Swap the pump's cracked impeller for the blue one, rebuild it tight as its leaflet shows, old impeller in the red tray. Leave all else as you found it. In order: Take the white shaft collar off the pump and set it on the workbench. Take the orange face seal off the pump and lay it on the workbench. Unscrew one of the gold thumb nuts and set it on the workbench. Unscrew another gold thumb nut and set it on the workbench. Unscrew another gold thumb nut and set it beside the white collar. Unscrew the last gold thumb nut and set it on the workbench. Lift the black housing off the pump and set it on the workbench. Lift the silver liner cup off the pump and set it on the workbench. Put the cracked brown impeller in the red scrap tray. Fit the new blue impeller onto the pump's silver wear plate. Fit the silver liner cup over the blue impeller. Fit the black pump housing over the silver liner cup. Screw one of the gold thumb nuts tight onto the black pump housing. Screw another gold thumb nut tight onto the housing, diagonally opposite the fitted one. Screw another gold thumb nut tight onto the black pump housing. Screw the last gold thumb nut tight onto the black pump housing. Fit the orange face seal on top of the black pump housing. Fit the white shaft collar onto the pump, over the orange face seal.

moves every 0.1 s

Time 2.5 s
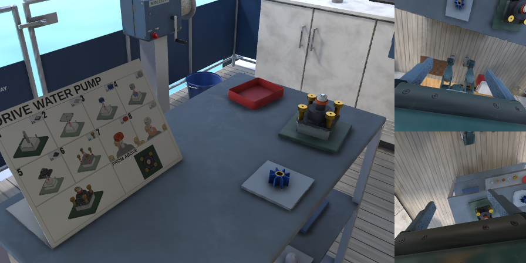C532 R669574484499600500439499421110e744525479 L596562427500600500561499579110e596540360

B500499501
B501497505
B503493513
B505488522
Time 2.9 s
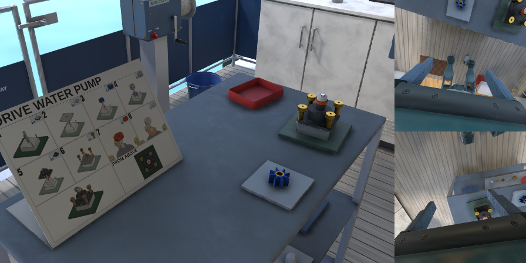C532 R667573485499600500441499419110e743525481 L595562426500600501559499581110e596540359

B507482531
B509478538
B511475544
B513472550
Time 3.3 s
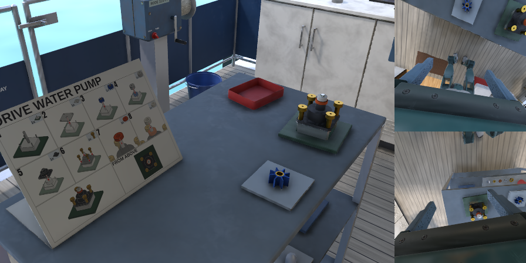C532 R656573490499600500451499413110e733525494 L592562423500600501548499587110e601540357

B514469556
B515467560
B515465562
B516464563
